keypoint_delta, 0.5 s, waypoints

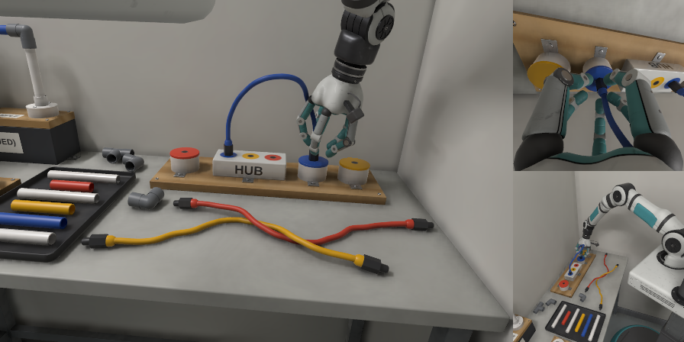R 147 223 680, -17 96 20, -64 -26 72, 33, tips 0 -27 147, 25 -8 146, 12 20 144, -10 20 144, -26 -9 147. Base. Camera 321, 2 39 92, 100 -4 0

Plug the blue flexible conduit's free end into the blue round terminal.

R512496482504501495497499504t500500500i500500500m496505502r505506500l500500500 B500500500
